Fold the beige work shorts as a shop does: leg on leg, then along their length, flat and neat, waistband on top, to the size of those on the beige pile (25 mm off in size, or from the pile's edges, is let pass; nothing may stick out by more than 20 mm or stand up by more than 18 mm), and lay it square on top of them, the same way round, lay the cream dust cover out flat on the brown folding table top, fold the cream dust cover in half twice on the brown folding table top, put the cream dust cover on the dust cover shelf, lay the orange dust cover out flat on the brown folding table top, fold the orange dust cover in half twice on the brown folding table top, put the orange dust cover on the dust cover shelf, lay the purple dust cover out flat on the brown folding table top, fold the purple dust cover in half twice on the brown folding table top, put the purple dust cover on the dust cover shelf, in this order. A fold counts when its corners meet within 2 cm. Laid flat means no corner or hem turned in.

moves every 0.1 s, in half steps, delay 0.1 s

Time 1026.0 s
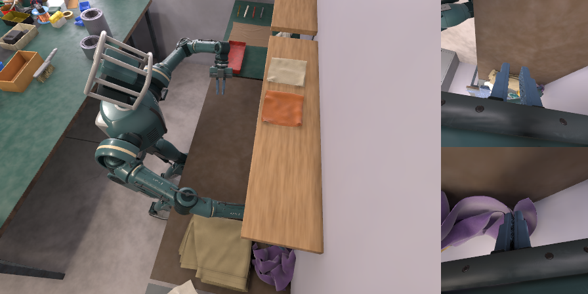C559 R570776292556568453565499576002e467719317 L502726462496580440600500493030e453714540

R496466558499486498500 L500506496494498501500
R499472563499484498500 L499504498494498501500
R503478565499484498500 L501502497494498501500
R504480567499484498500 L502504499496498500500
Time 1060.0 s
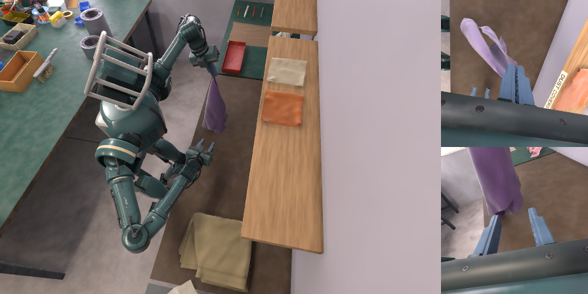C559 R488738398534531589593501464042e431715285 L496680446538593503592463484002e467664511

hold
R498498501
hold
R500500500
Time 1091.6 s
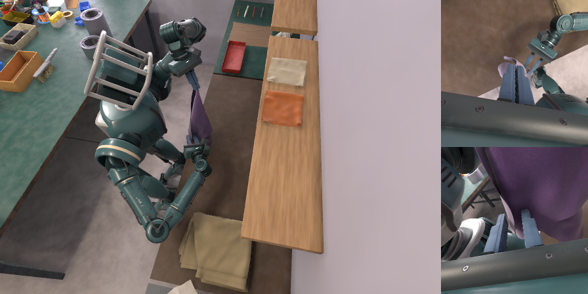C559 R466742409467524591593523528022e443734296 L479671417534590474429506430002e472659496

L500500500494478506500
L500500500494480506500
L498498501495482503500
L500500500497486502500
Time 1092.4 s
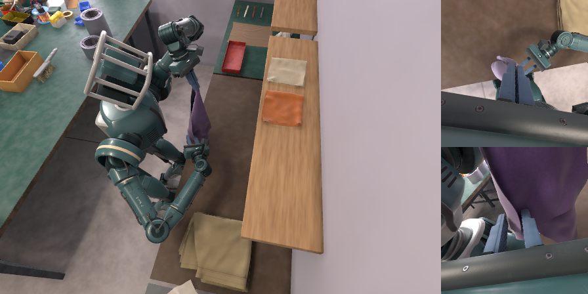C559 R466742409467524591593523528022e443734296 L479671417535590475446498416002e471658496

hold
hold
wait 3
R501504497500500500496
R502506496
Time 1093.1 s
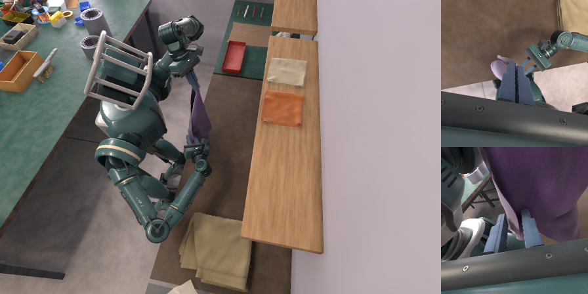C559 R466742409467524591593523528022e443735296 L479671417535590475446498416002e471658496

R502506496500500500496
R501504497
R502502499500500500496
hold
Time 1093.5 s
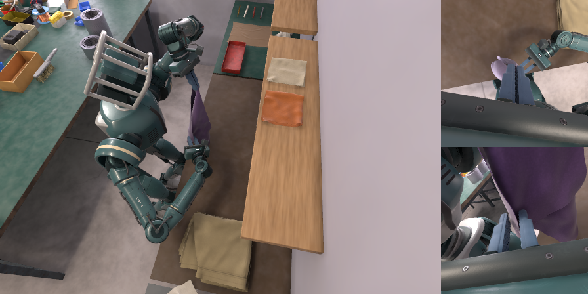C559 R466743408467524591593523527012e443735296 L479671417535590475446498416002e471658496

R500500500500500500497
hold
R498500501500500500497
hold
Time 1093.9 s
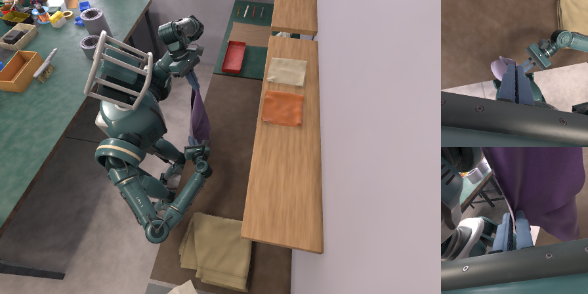C559 R466743408467524591593523527003e443735296 L479671417535590475446498416002e471658496

R500500500
hold
hold
hold
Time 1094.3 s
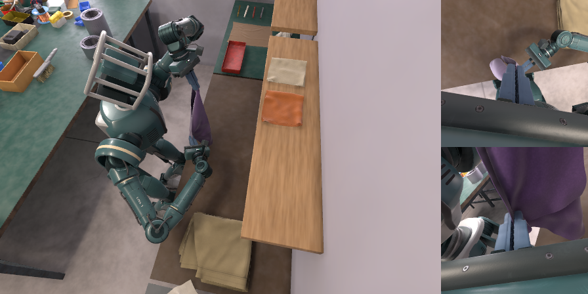C559 R466743408467524591593524527002e443735296 L479671417535590475446498416002e471658496

hold
hold
hold
hold
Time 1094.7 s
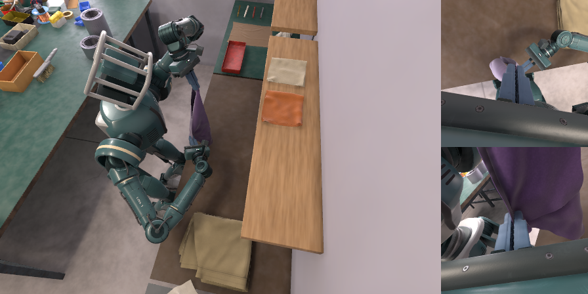C559 R466743408467524591593524527002e443735296 L479671417535590475446498416002e471658496

hold
hold
hold
hold
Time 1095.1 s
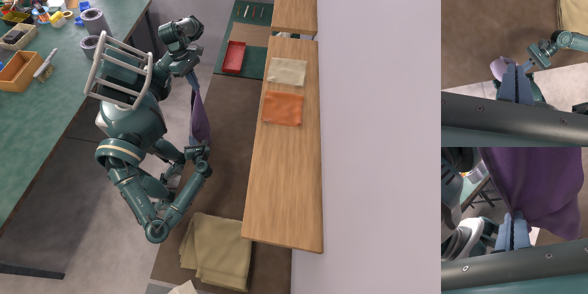C559 R466743408467524591593524527002e443735296 L479671417535590475446498416002e471658496

hold
hold
hold
hold
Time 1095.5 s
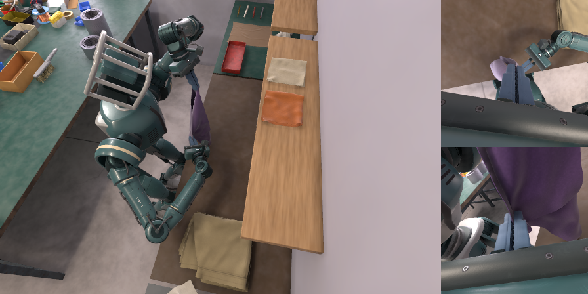C559 R466743408467524591593523527002e443735296 L479671417535590475446498416002e471658496

hold
hold
hold
hold
R500498496496502498500 L501500506499494503500
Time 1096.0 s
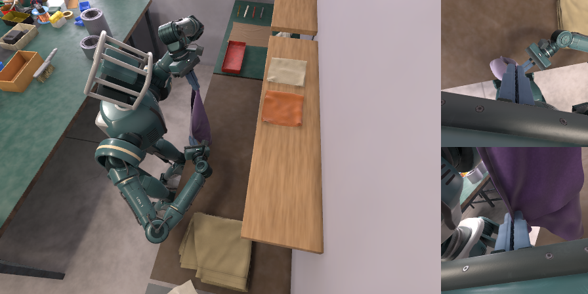C559 R466743408467524591593523527002e443735296 L479671417535590475446498416002e471658496

R500494488493502495500 L503500512498488504500
R502490483489504493500 L504502519496482505500
R504488479488506491500 L506504522496478505500
R504486479487506489500 L505504525496476505500e487500521
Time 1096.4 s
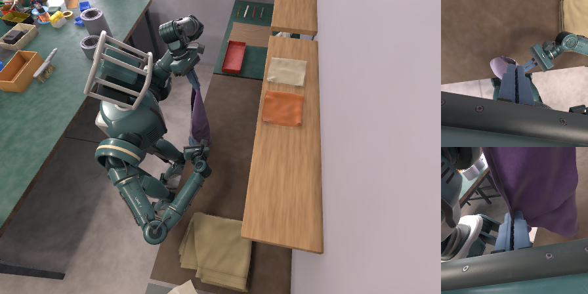C559 R466742406471531590595521524002e441730293 L479671420535591477455495411002e470658498

R504486479485506490500 L505502525494474506500
R501486481485506490500 L504502523494474506500
R502486480485506490500 L504504523494474506500
R502484480487504489500e491464489 L504504523496476505500
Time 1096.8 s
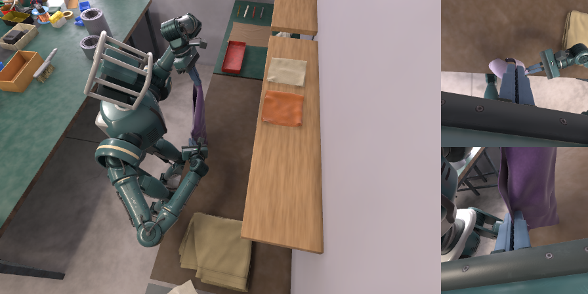C559 R467738401478543588597515517002e439724290 L480672425535591480473489404002e468659502

R502482480487504489500 L504504523496476505500
R501482481485506490500 L503506521494474506500
R502480480485506490500 L502506520494474506500
R502480483486506492500 L502504520494476506500
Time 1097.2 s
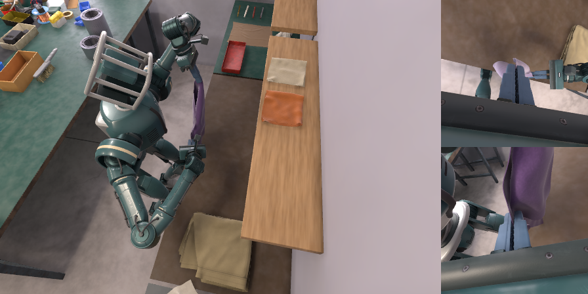C559 R468735397485554583599509512002e437716288 L481673430535592483493484402002e466659506

R502482483486506492500 L504504519494476506500e488500516
R502480483485506490500 L503506517494474506500e487498517
R502480483485508490500 L500506516493474504500
R503478485485508490500 L500506516493476504500
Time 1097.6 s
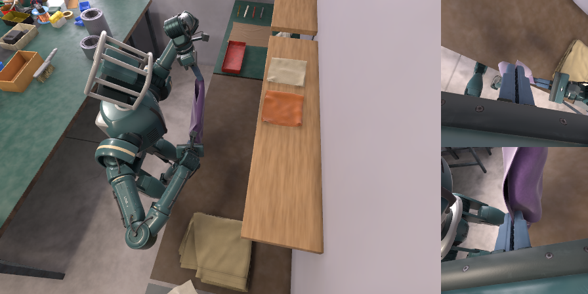C559 R468730393493563577600503506002e435711287 L481674434535593485512480403002e464660509

R500476484483508491500 L500506516493476504500
R500474484483508491500 L500506516493474504500
R500474484484508493500 L500508516493474504500
R500474484484508493500 L498508517493476504500
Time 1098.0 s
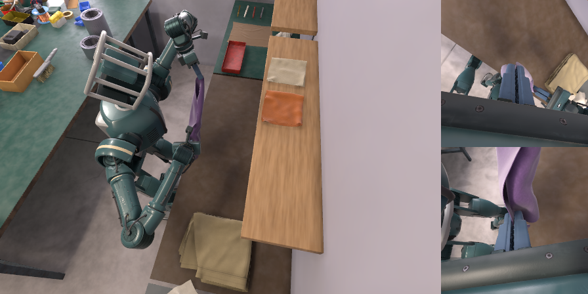C559 R468725390503572569600496500002e434705287 L481676438535593486531475408002e462661512

R499474487483508491500 L497508515493476504500
R499472487485508490500 L499508514493476504500
R499472487485508490500 L498510513494476506500
R499472487483508491500 L498510513494476506500e486500512
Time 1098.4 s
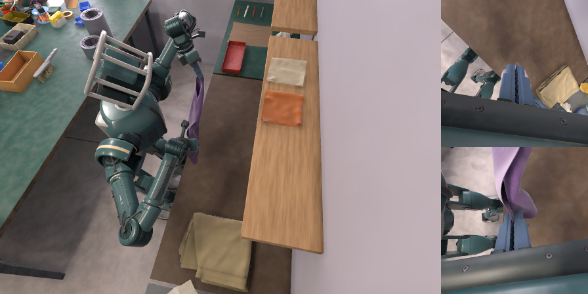C559 R468719386512579560599489494002e434698288 L481678441535593488548471417002e461662514

R498474489484508493500 L496510514493474504500
R498474489484510493500 L496510514493474504500
R499476491484510493500 L497512511493476504500
R498476492484508493500 L495514512491476505500
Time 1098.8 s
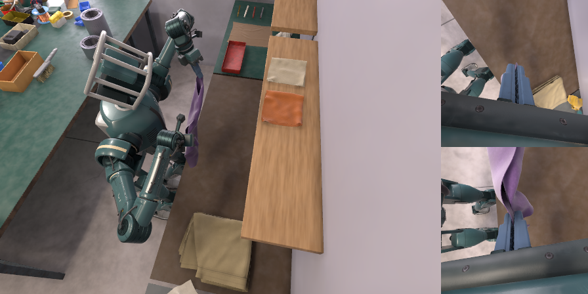C559 R468713384521585549598482489002e436692290 L480680444534594489564469429002e459662517

R496474493484506496500e506462515 L494516513492476507500
R493472495485506497500e506458518 L491520512491478508500
R493470495486506499500 L490524510489478509500
R491470496486506499500 L490526510489478509500
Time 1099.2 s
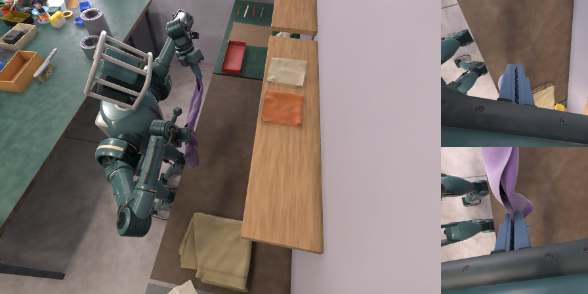C559 R467707382526590536596477487002e437683293 L478684446531594488578468446002e457665521

R489470497486506499500 L490528510490478510500
R489472497486506499500 L487528510489478509500
R488474495484506500500 L486526508489478509500
R486478496483506498500 L484524509491478508500
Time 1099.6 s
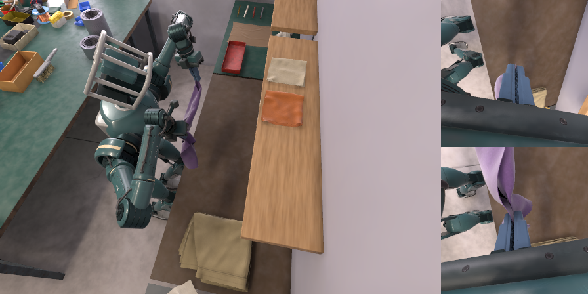C559 R465701382528592526596475485002e439676298 L476690448527595485587469461002e456669525

R485482497485506497500 L483522507492478509500
R483488498487506501500 L481520507490478510500
R478494499489506504500 L477518509493480511500e482510517
R466500501492504509500 L467518510496488514500
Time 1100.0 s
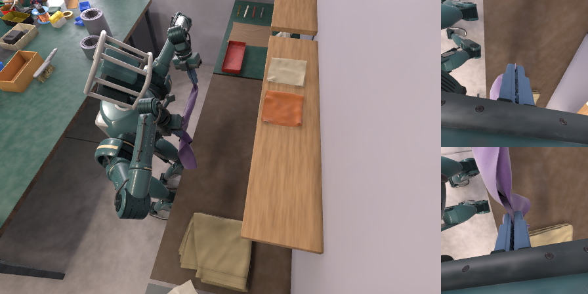C559 R461698381529595514595473484002e439670302 L472695450523596482594473478002e453672529

R452502505496502514500 L453518511501494513500
R451504507499500514500 L450514510504496514500
R457504506500500512500e493490504 L457508509503496512500
R468504505499500510500e492490502 L468504505502498511500
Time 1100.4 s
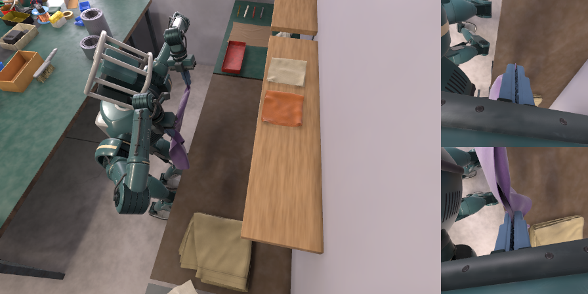C559 R451698382521597511597481483002e438667304 L463698452514598484597483483002e451673530

R477504504500500507500 L477502504
R488502503500500504500 L489502502502500503500
hold
L500500500
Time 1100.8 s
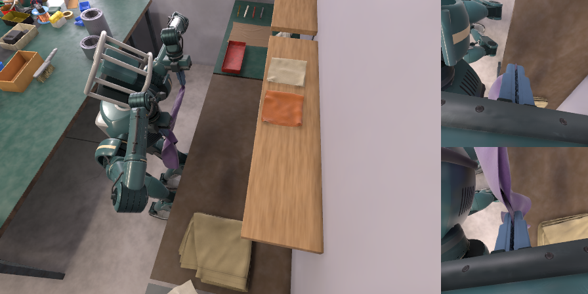C559 R447699382517598511597485483002e438666304 L459699452510598485598487483002e451673530

hold
hold
hold
hold
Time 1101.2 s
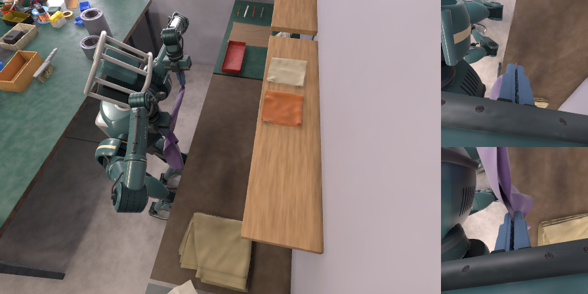C559 R447699382517598511597485483002e438667304 L459698452510598485598487483002e451673530

hold
hold
hold
hold
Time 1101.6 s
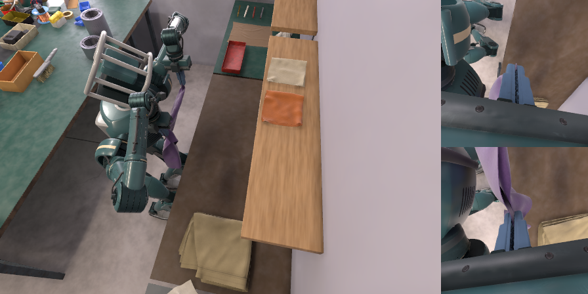C559 R447699382517598511597485483002e438667304 L459698452510598485598487483002e451673530

hold
hold
hold
hold
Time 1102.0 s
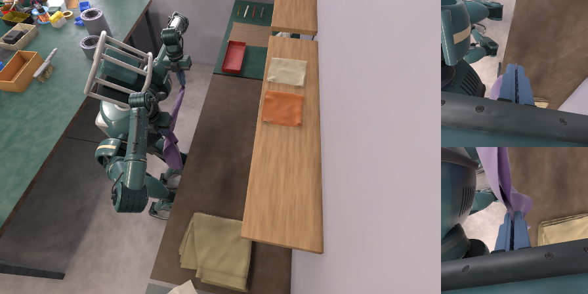C559 R447699382517598511597485483002e438667304 L459698452510598485598487483002e451673530

hold
hold
hold
hold
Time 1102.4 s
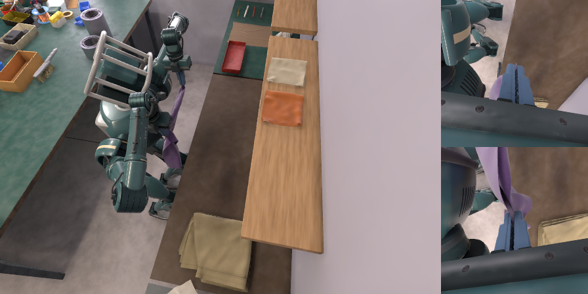C559 R447699382517598511597485483002e438667304 L459698452510598485598487483002e451673530

hold
hold
hold
hold
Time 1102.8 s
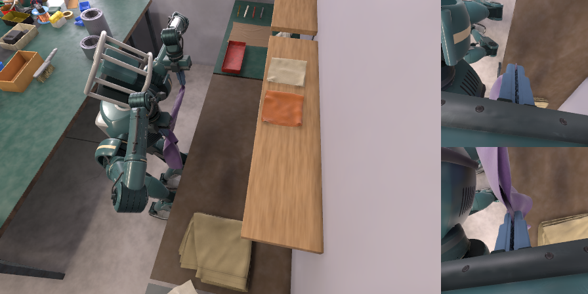C559 R447699382517598511597485483002e438667304 L459698452510598485598487483002e451673530

hold
hold
hold
R507504500503500498500 L506492499501506497500
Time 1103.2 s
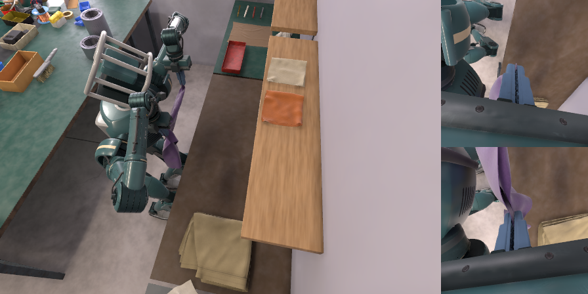C559 R447699382517598511597485483002e438667304 L459698452510598485598487483002e451673530

R515506503508498498500 L514482496503512494500
R523510500512496497500 L524474493506518490500
R528514500516494495500 L528470493506524487500
R529518502516494495500 L531468494507528484500
